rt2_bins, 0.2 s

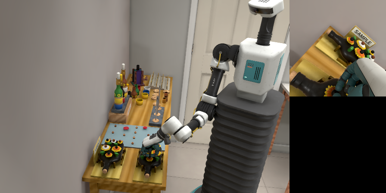R 487 -335 79, 0 0 -100, 45 -89 0, 0, tips 17 34 107, 19 53 108, 7 44 74, -10 40 66, -21 39 59. Base. Camera 1440 233 977, -75 -48 -45, -55 83 4

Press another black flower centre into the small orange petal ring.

0 126 128 124 128 128 128 255 128 131 128 128 126 128 127 128 128 129 128 128 128 128 128 128 128 128
